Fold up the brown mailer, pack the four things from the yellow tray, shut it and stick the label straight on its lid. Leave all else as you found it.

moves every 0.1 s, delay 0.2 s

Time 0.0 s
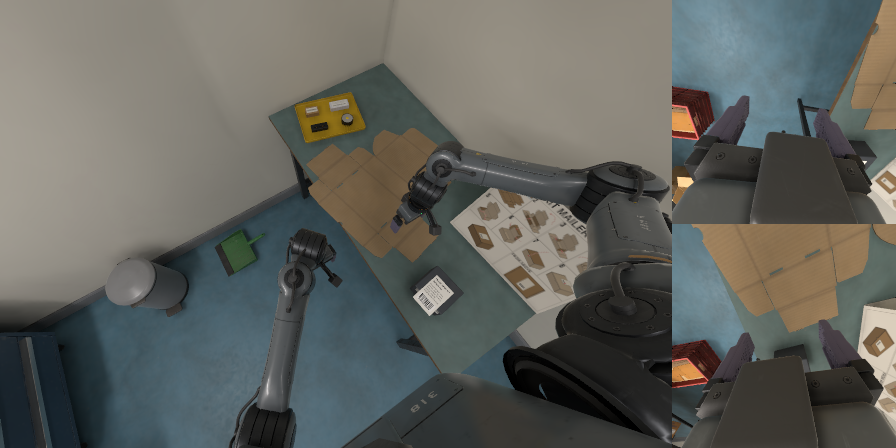C570 R557701326500600500585500553094e619603298 L486702289500600500585500553094e470648200 E468569

hold
R489502492 L497502490
R472505478 L491505476
R460508468 L486508465
R457509467 L486508464
R459508468e470520505 L487508466
R459508468e467512511 L487508466
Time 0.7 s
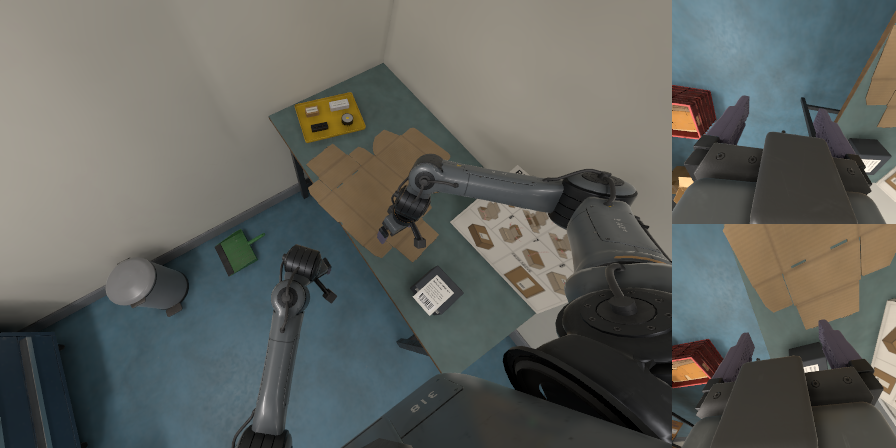C570 R544703316500600500585500553094e613609299 L482704278500600500585500553094e468651191 E468569

R459508468e464510512 L487508465
R459508468e461510511 L487508465
R459508468e458509510 L487508465
R459508468e456510505 L487508465
R459507468e456514498 L487507465
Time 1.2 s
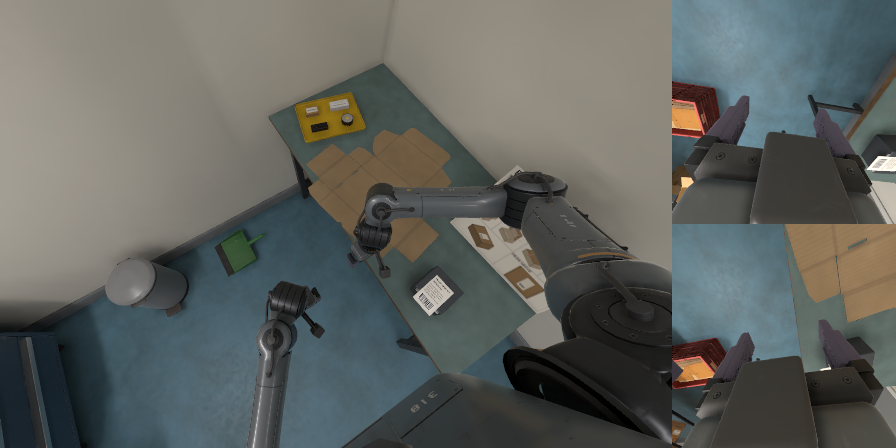C570 R521708298500600500585500553094e594618304 L475708259500600500585500553094e466652171 E468569

R460508468 L487507465
R459508468 L487508465
R459508468 L487508465
R459508468 L487508465
R459508468 L487508465
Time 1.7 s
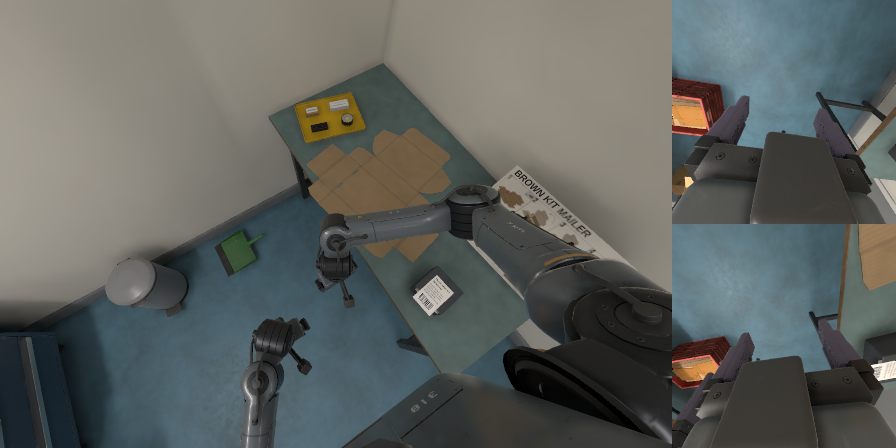C570 R499712280500600500585500553094e569626302 L467713239500600500585500553094e465649151 E468569

R459507468 L487508465
R460507468e457504479 L487507466
R471506476 L491505475
R487502490
L501501500
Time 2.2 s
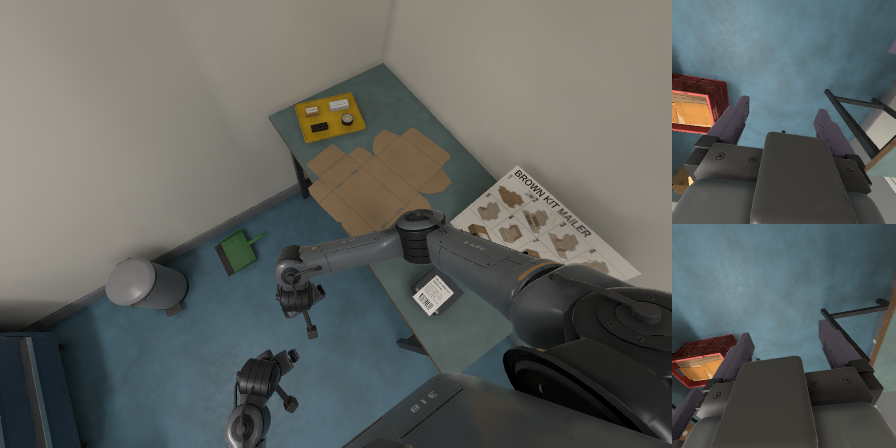C570 R476717263500600500585500553094e545631290 L460717220500600500585500553094e467642134 E468569

hold
L499500499
B501500498
B504500492
B509499484
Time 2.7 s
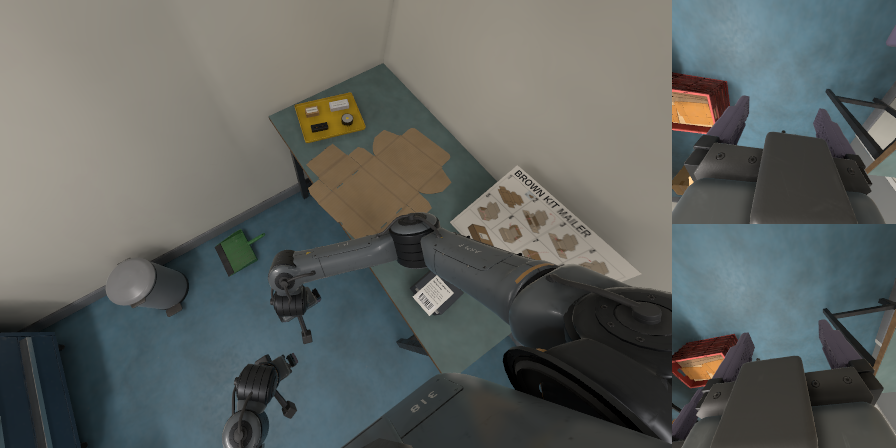C570 R475717261500600500585500553094e541631288 L460717219500600500585500553094e468641132 E468569

B513498475
B517498467
R500500501 B521497460
B525497453
B528496447
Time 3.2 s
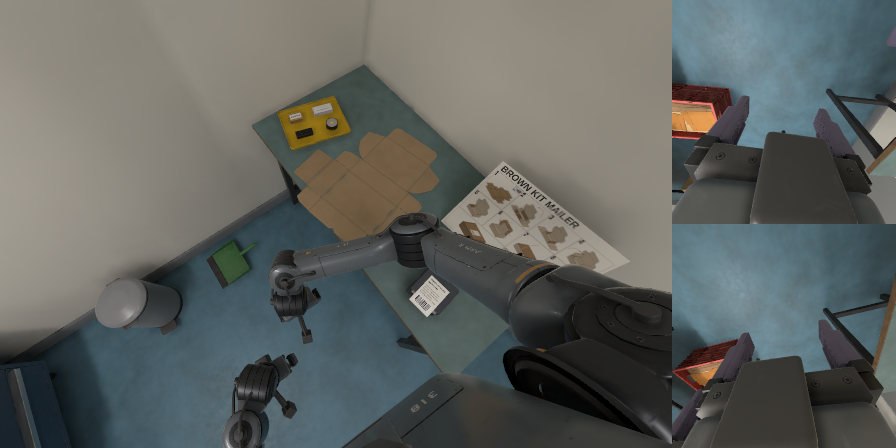C570 R475717261500600500585500553094e541631288 L460717219500600500585500553094e469641130 E468569

B531495441
B534495435
B536494431
B538494427
B539493424
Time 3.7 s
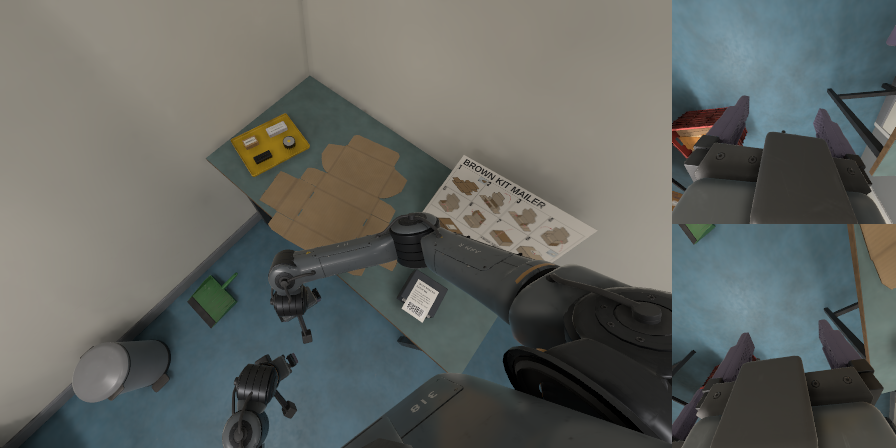C570 R475717262500600500585500553094e540631287 L460717219500600500585500553094e471641128 E468569

B540493422
B541493420
B542493419
B542493419
B541493421
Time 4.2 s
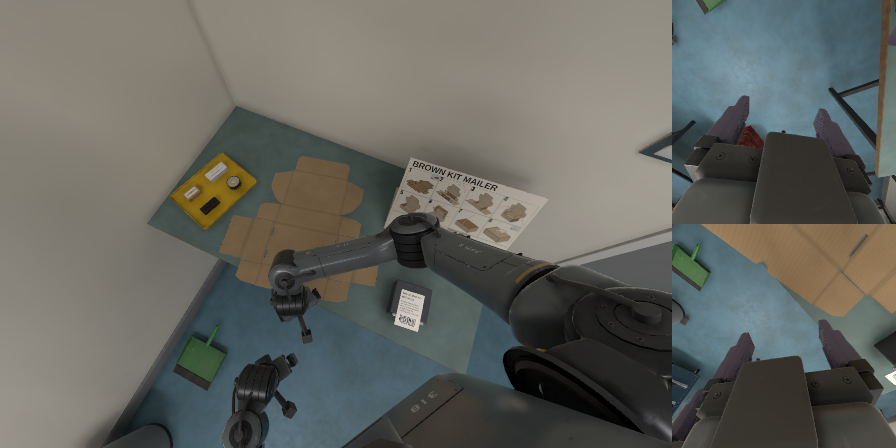C570 R475717262500600500585500553094e540631287 L460717219500600500585500553094e471641128 E468569

B540493422
B539493425
B538494428
B535495433
B532495437
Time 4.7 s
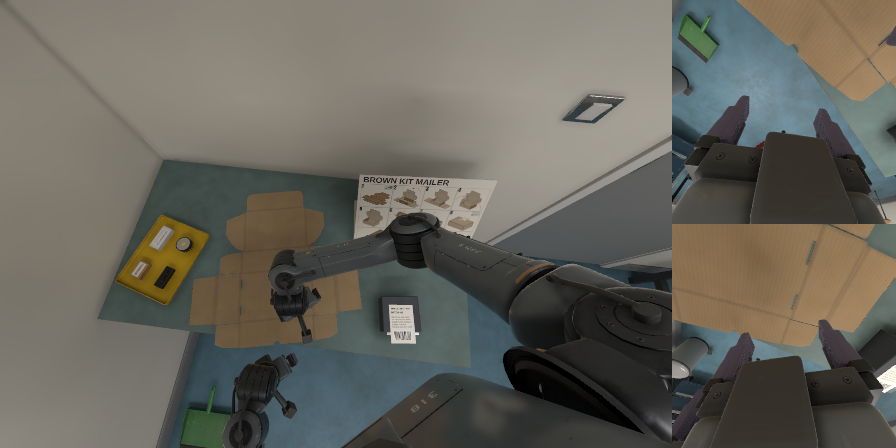C570 R475717262500600500585500553094e540631287 L460717219500600500585500553094e471641128 E468569

B530495443
B527496449
B523497456
B519498463
B515498471
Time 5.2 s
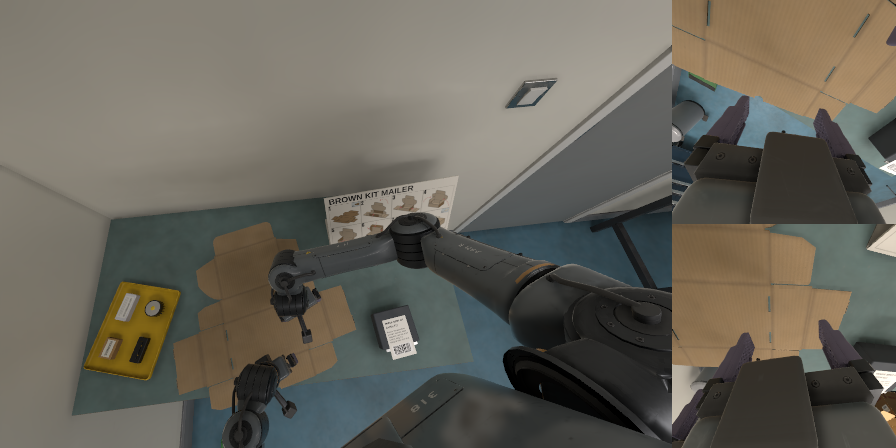C570 R475717262500600500585500553094e541631288 L460717219500600500585500553094e470641130 E468569

B511499479
B507499486
hold
hold
hold
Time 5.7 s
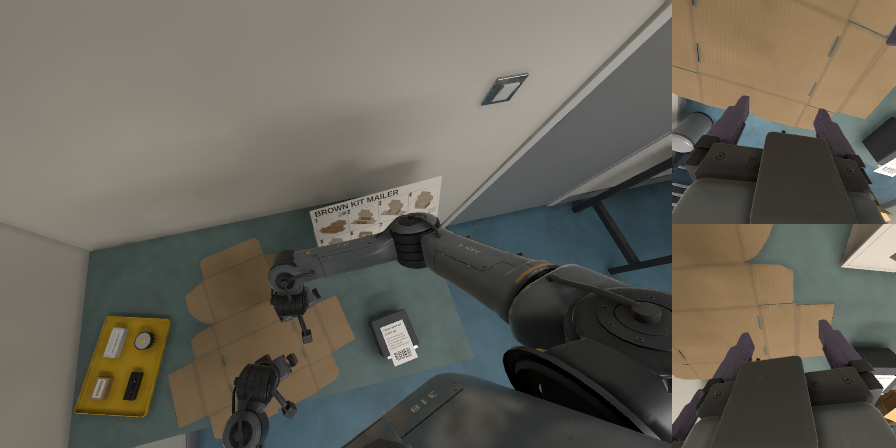C570 R475717262500600500585500553094e541631288 L460717219500600500585500553094e468641131 E468569

hold
hold
hold
hold
E505500
E521500
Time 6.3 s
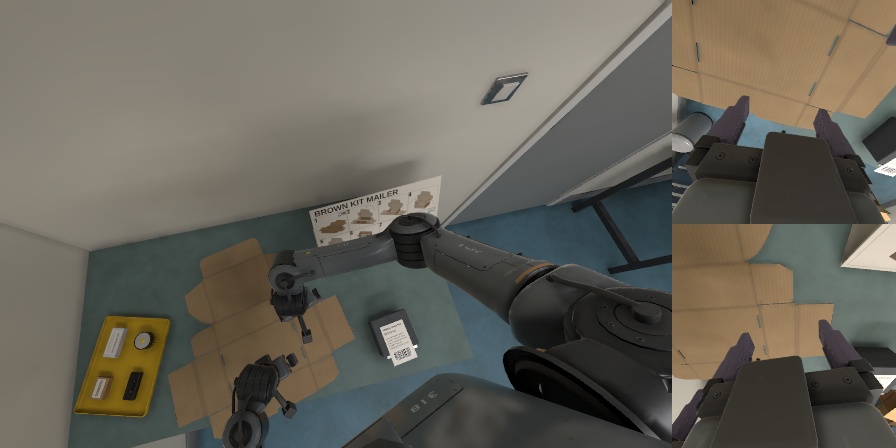C570 R475717262500600500585500553094e541631288 L460717219500600500585500553094e468641132 E468569

E546500
E576500
E604500
E628500
E647500
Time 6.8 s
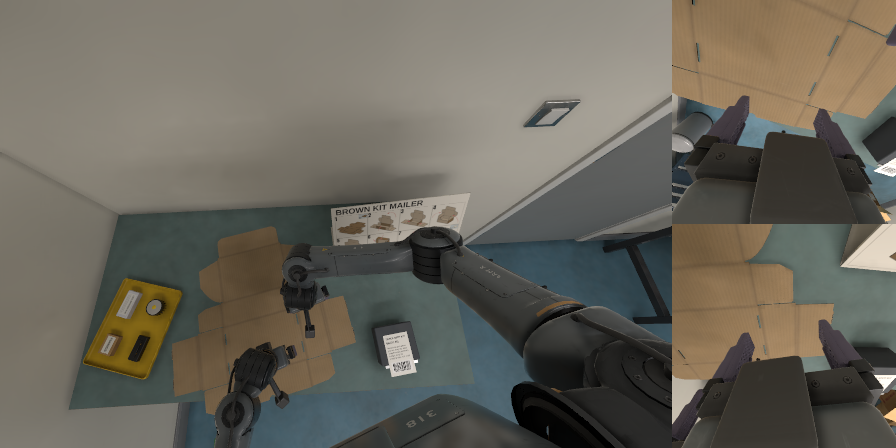C570 R482717267500600500594500533094e553631278 L458717228500600500594500533094e446641141 E481569

E658500
E662500
E658500
E647500
E629500
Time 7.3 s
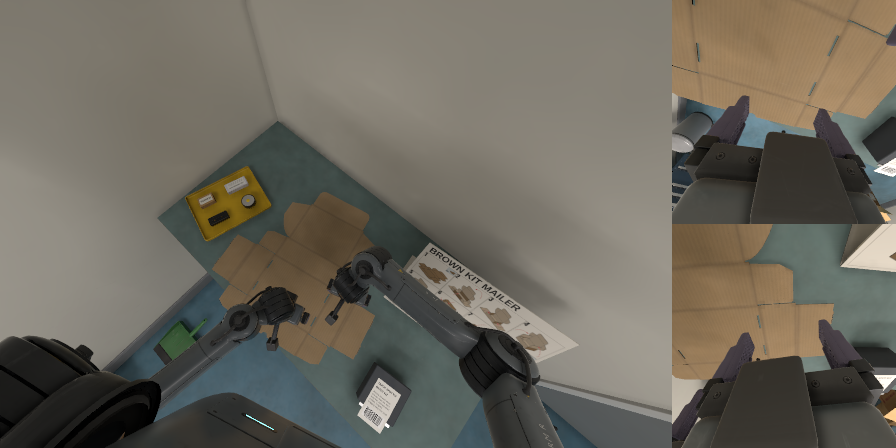C570 R513717269500600500588500453094e570631225 L469717261500600500588500453094e397641211 E528569

E605500
E575500
E544500
hold
hold
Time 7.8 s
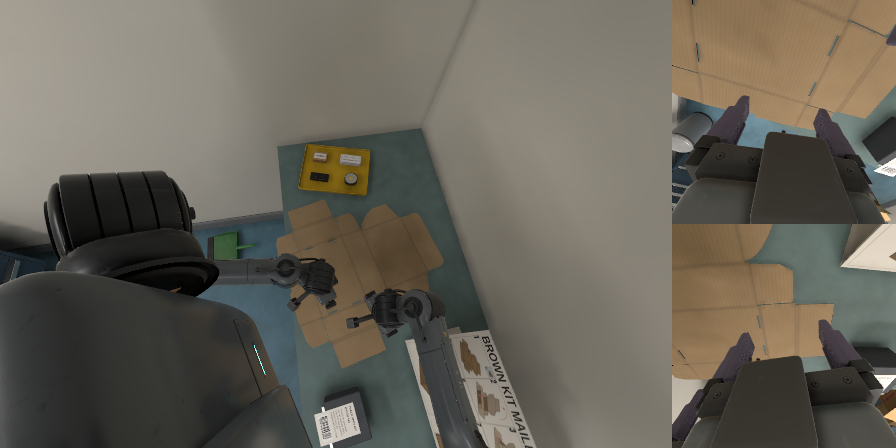C570 R532717255500600500545500411094e553631186 L491717274500600500545500411094e404641275 E564569

hold
hold
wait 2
R496504503500501500486 L494504504500510500486
R492508507 L489508508500521499500
R489509509500502500500 L486509510501525499500
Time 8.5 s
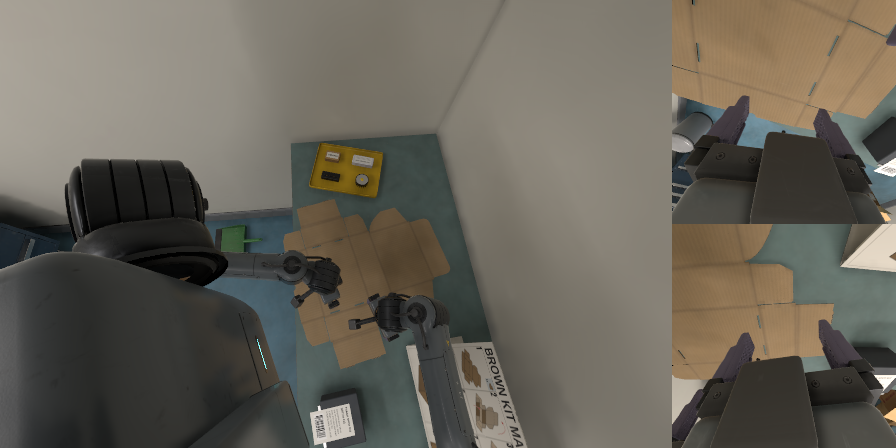C570 R533717254500600500541500409094e551631184 L493717275500600500541500409094e406641279 E566569

R490509508500502500500 L487509509501524499500
R490509508500502500500 L488509509501524499500
R490509508500502500500 L487509508500524499500
R490508509 L487509509500524499500
R491508507500501500500 L487509509501524499500
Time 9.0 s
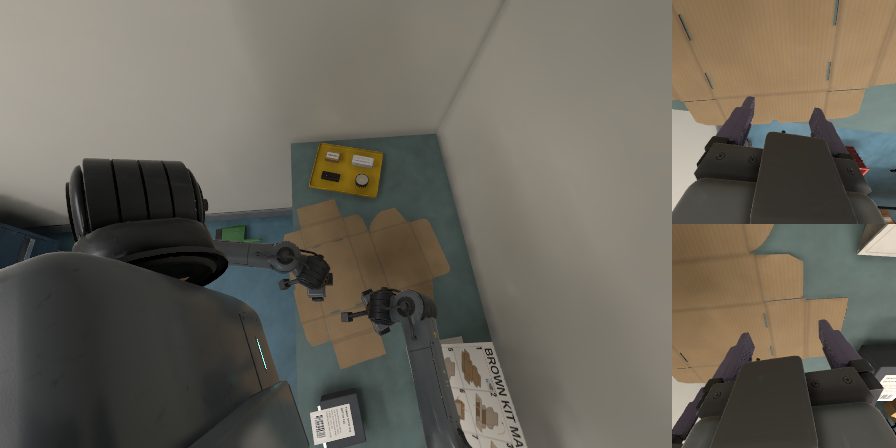C570 R528722258500600499538499407094e546633189 L487722279502600501498501400080e402638288 E566569

R490509508500502500500 L488509509501524499500
R490509508501502500500 L488509509501524499500
R491509508501502500500 L487509508501524499500
R491509508500502500500 L487509508502524499500
R490508509500502500500 L488509510502524499500
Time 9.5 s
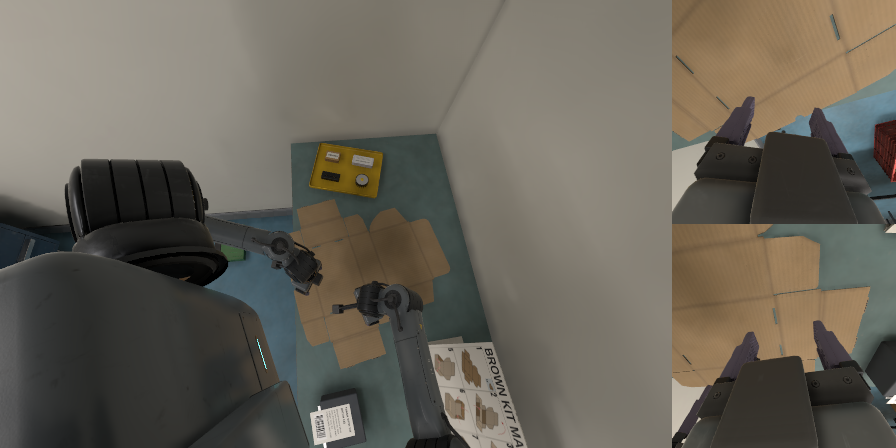C570 R523727263500600500535500406080e542635193 L479727284504600501453503412080e401632305 E566569

R490508508 L487509509502524499500
R491509507500502500500 L487509509502524499500
R490509508 L487509509502524499500
R490509508500502500500 L488508509502524499500
R491508507 L488508508502522500500
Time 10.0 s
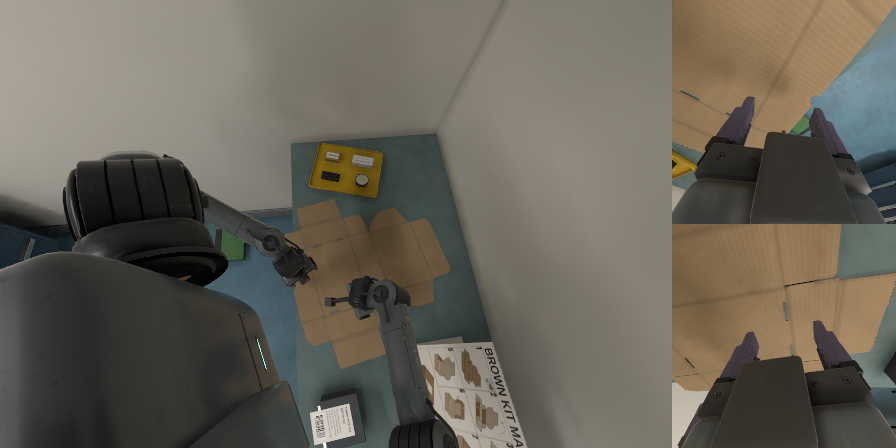C570 R518732267500600500531500405080e536636198 L472732289507600503418507443080e404624321 E566569

R494505504 L492505505501514500500
hold
hold
L501500499
hold
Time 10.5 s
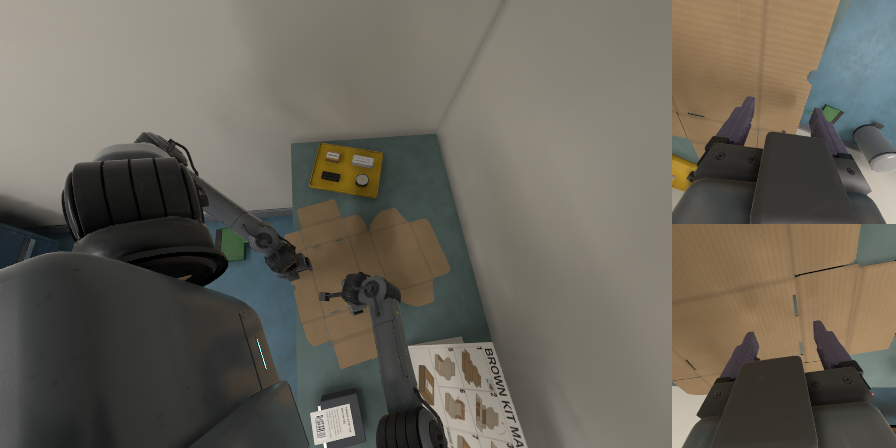C570 R514735270500600500530500405080e532636202 L467735293508600503405509471080e406620327 E566569

hold
R501515498 L500505499
R502529496e492500506 L500510498
R500526496e492500507 L500512497
R500516499e493500505 L501512498
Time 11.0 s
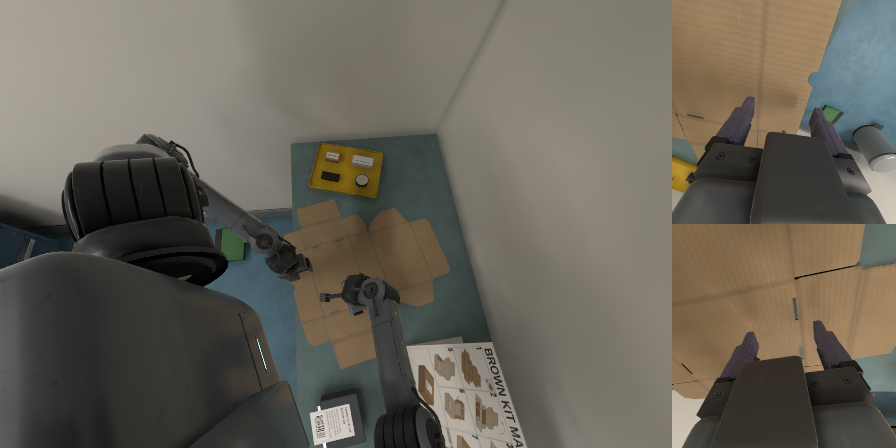C570 R514740269500600500530500405080e531636202 L467737292508600503405509471080e406621327 E566569

R500511501 L501512498
R500510500 L500511498
L499506500
hold
hold
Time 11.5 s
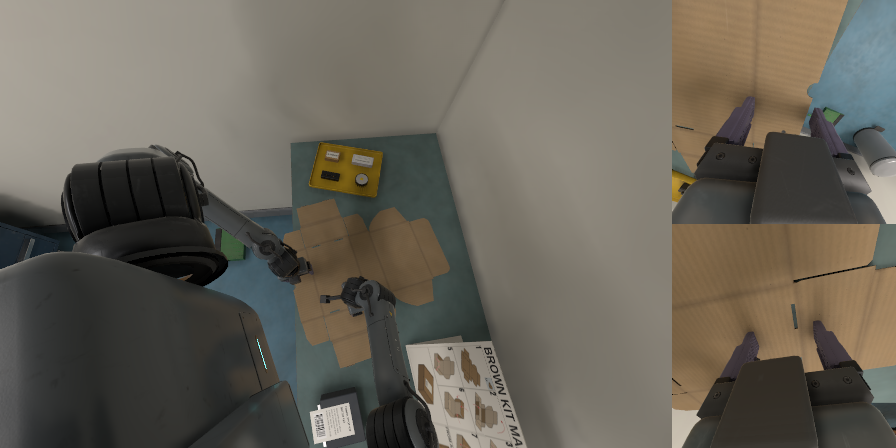C570 R514745269500600500530500405080e528636205 L468743291508600503405509471080e407625323 E566569

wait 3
L499499503
hold
hold
L499499502
hold
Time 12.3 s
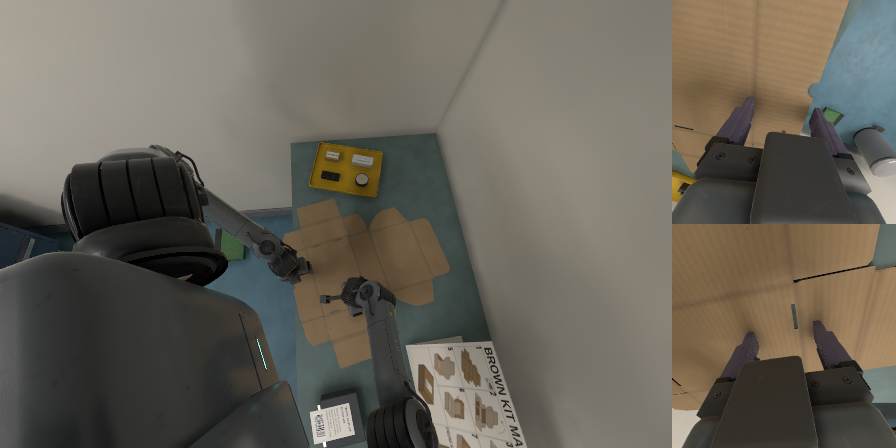C570 R514745269500600500530500405080e528636205 L468743291508600503405509471080e407625323 E566569

hold
R500512500 L500503501
R500513500 L501507501
L506505503
L509500505
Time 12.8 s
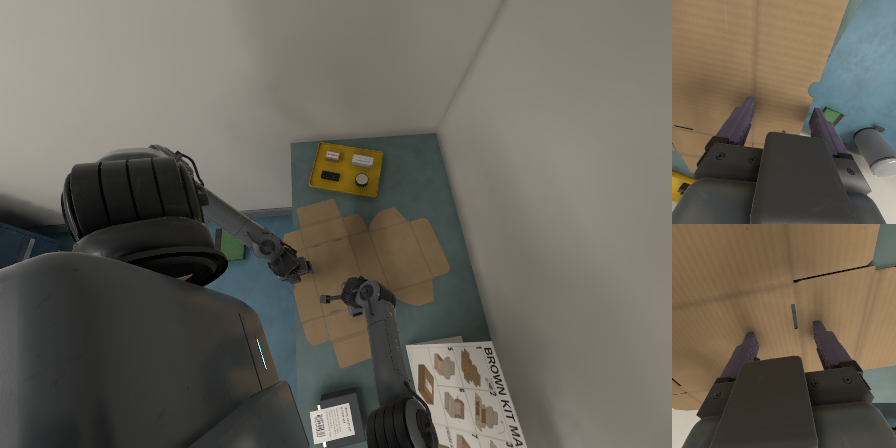C570 R514745269500600500530500405080e528636205 L468744291508600502405509471080e407625323 E566569

L507496504500499502500
L506493504499499503500
L507489504498500506500
L508487504497500508500
L510486504497499508500
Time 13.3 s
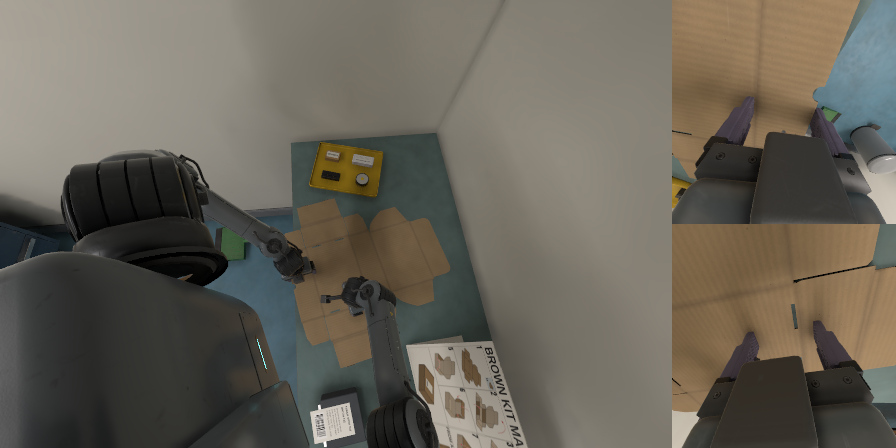C570 R514745269500600500530500405080e528636205 L469744291504600501405504471081e409627322 E566569

L509487505498499506500
L501495502501500498500
L492504499503500490500
L491511499504499487500
L495515501504500487500
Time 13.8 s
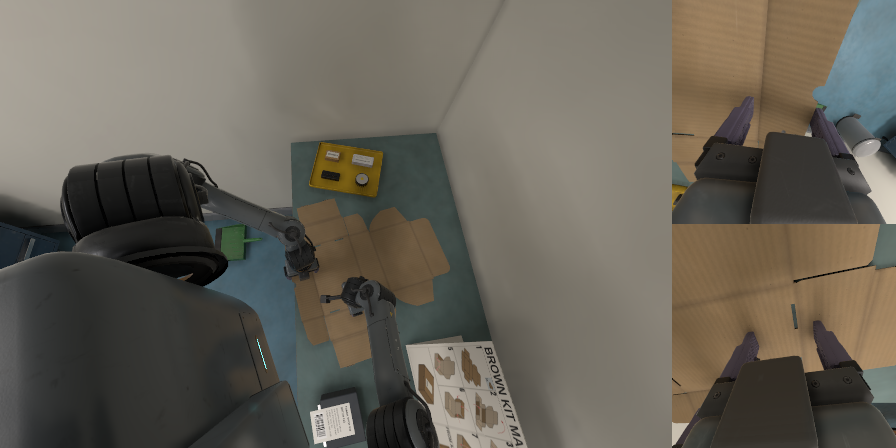C570 R514745269500600500530500405080e528636205 L470740292493600498405493471081e412630321 E566569

L502510504503500492500
L506501505502500496500
L506493504502500493500
L505486504503500489500
L506480504504500487500
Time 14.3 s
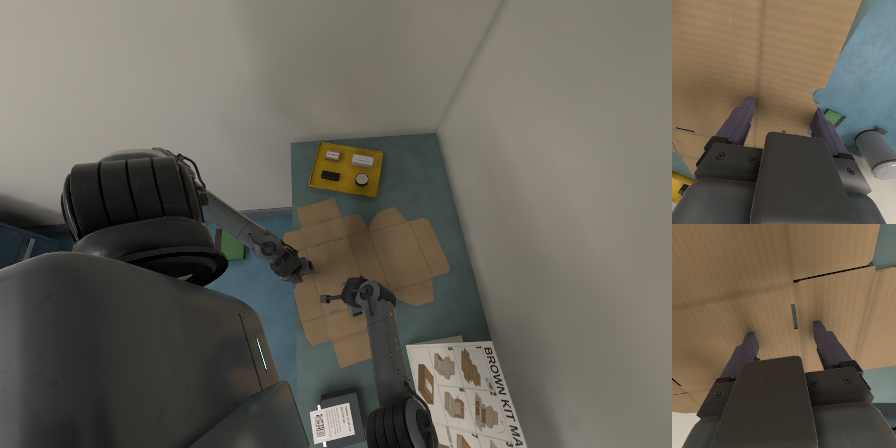C570 R514745269500600500530500405080e528636205 L469745291510599503405511471081e408626323 E566569

L506477504505500486500
L507478505504499488500
L509479505502499492500
L511480506502500495500
L513481506501500497500
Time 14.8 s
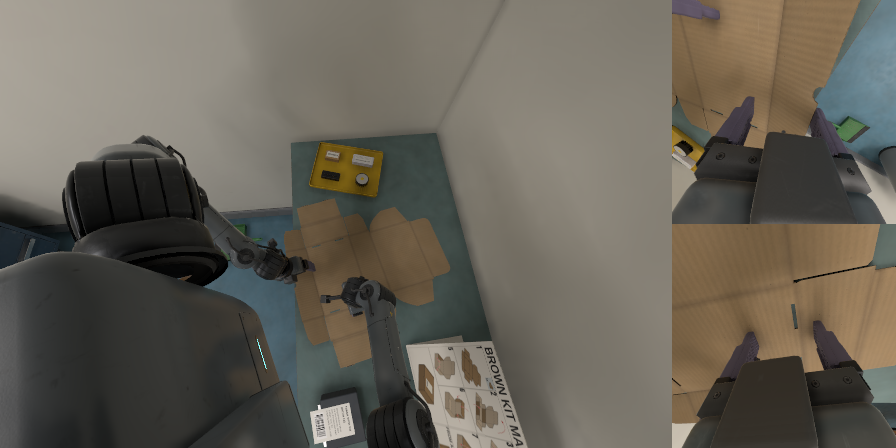C570 R514745269500600500530500405080e528636205 L471735292531595510410532472081e403620325 E566569

L515483507500500500500
L518485508499500503500
L523488508498500505500
L527491508498500507500
L531496508497500509500
